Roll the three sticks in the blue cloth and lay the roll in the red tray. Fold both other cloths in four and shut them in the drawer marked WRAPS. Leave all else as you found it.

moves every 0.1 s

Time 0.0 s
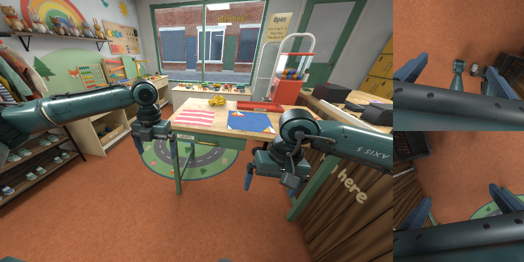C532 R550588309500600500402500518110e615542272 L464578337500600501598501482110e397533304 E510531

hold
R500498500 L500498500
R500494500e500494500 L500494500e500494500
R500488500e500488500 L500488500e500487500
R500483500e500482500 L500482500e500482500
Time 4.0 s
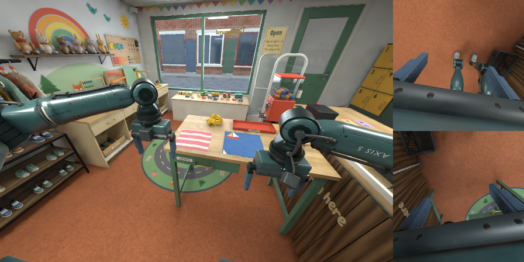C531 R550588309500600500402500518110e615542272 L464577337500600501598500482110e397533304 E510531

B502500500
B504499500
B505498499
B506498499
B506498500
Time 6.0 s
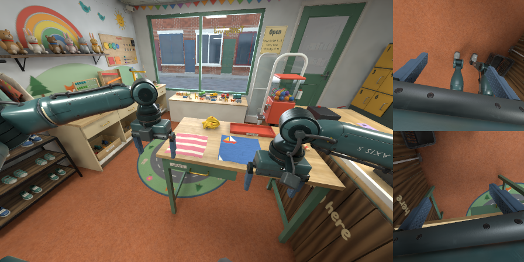C532 R550588309500600500402500518110e615542271 L464577337500600501598501482110e397533303 E510531

B510497499
B509497499
B508497500
B507497500
B507498500
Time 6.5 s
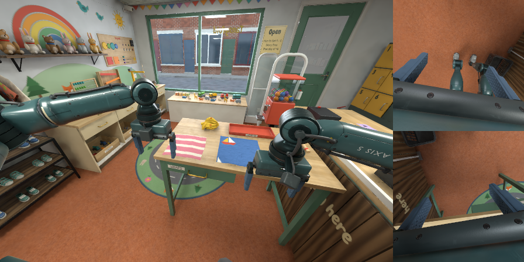C532 R550588309500600500402500518110e615542271 L464577337500600501598501482110e397533304 E510531

B506498500
B506498500
B505498500
B504499500
B503499500
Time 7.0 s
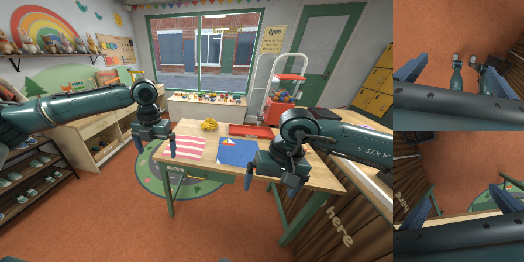C532 R550588309500600500402500518110e615542271 L464577337500600501598501482110e397533304 E510531

hold
hold
B501500500
hold
hold
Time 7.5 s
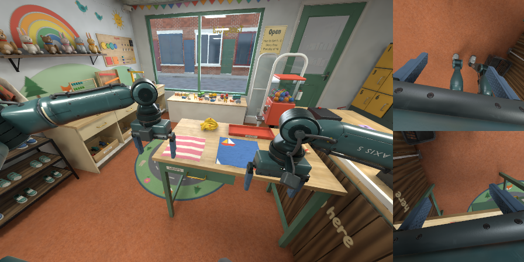C532 R550588309500600500402500518110e615542271 L464577337500600501598501482110e397533304 E510531

hold
hold
hold
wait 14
E496503
E477519
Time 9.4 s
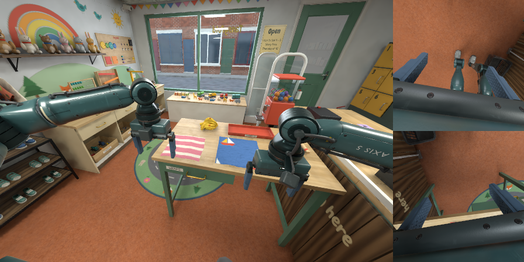C532 R549588309500600500401500517110e614542273 L463577337500600501599501483110e396533303 E510532

E450541
E428560
E425562
E444546
hold
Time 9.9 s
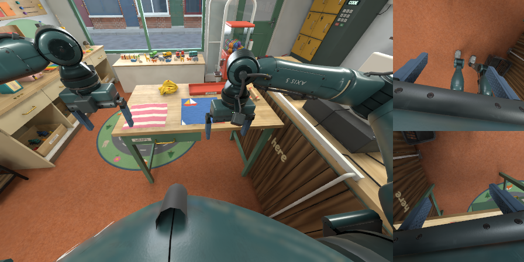C547 R520582324500600500401500485110e594536310 L430571323499600500599501515110e377527269 E491547

hold
hold
hold
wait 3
E487500
E459500
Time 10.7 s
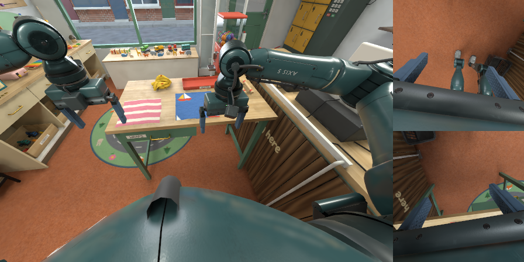C548 R517581325500600500402500482110e591535313 L427571320499600500598501518110e376526265 E489548

E425500
E394500
E377500
E377500
E395500
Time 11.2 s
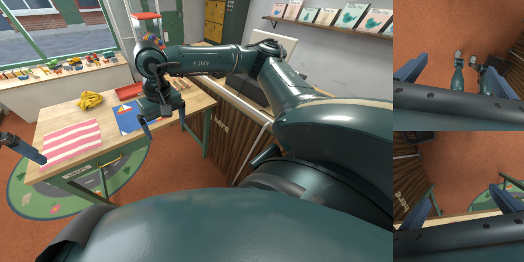C548 R467581321500600500424500435110e537535348 L391571273499600500576501565110e375526200 E459548

E428500
hold
hold
hold
hold
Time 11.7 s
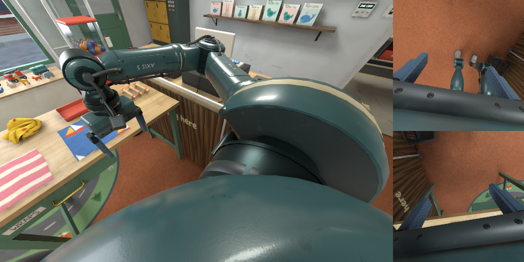C548 R445581311500600500442500418110e507535354 L383571245499600500558501582110e386526170 E445548

hold
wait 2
B503500500
B510500500
B520501500
B530501500
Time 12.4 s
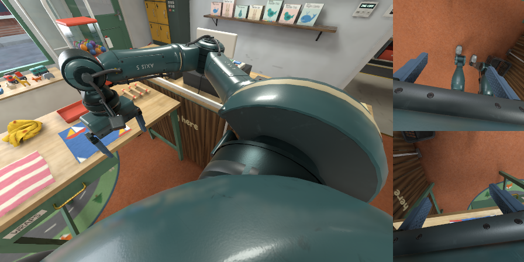C548 R445581311500600500443500418110e507535354 L383571245499600500557501582110e387526169 E445548

B539502500
B547502500
B555502500
B561502500
B564502500
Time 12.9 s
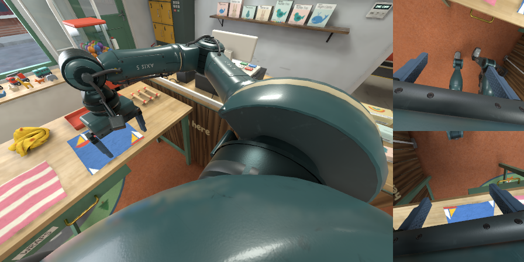C548 R445581311500600500442500418110e509535352 L383571245499600500557501582110e389526168 E445548

B566503500
B568503500
B569503500
B567502501
B564502501
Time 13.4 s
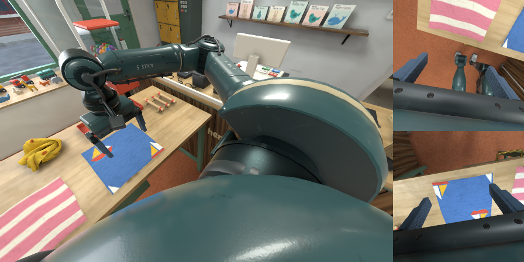C549 R445581311500600500442500418110e510535352 L384571245499600500558501582110e389526168 E445548

B559502500
B553502500
B546502500
B538502500
B529501500
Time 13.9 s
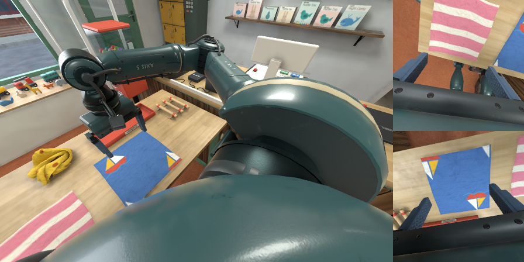C549 R446581311500600500442500418110e508535353 L384571245500600500558501582110e388526169 E445548

B519500500
B509500500
hold
hold
hold
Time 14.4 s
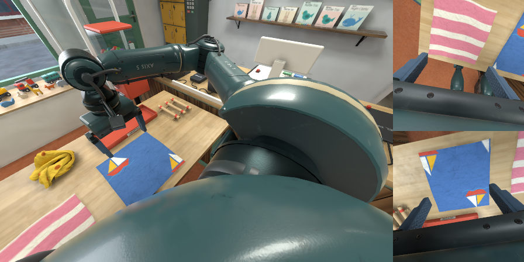C548 R445581311500600500443500418110e506535355 L383571245499600500558501582110e386526170 E445548

hold
hold
E512500
E538500
E571500
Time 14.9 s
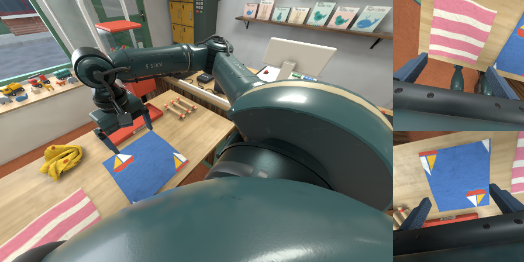C548 R452581315500600500436500423110e517535353 L385571254499600500564501577110e381526180 E450548

E598500
E609500
E599500
E571500
hold
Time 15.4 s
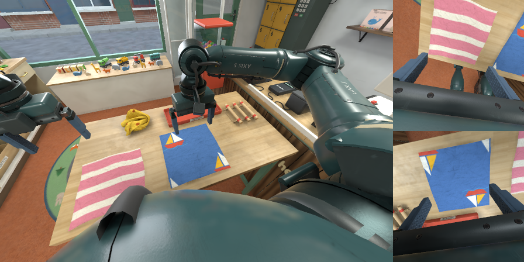C548 R498581326500600500407500463110e573535330 L410571305499600500593501537110e371526241 E478548

hold
hold
hold
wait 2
R501500500500501500497
R505501503500507500500
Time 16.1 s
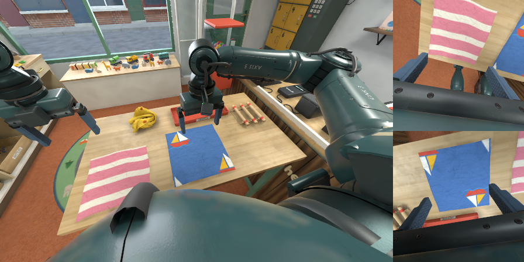C548 R501581326500600500406500466107e576535327 L413571308499600500594501534110e372526245 E480548

R511502506500514500497
R513503508500518500500
R513503508500518500497
R513502508500518500500
R513502507500518500500
